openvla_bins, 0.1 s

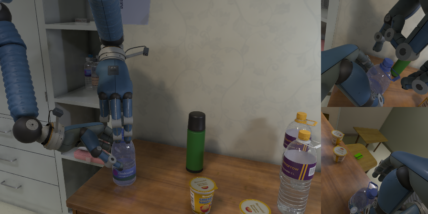R -125 66 943, -1 94 34, 13 34 -93, 102, tips 27 14 198, 41 142 200, 11 141 199, -18 65 106. L -131 172 982, 79 61 1, -23 32 -92, 71, tips 27 -26 198, 37 -122 200, 7 -123 200, -22 -116 194. Camera 583, 1 -94 -33

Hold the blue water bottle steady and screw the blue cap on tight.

128 128 128 128 91 115 138 128 130 128 128 126 128 128 125 128 128 128 128 128 128 128 128 128 128 93 127 128 127 128 128 128 128 128 128 128 128 128
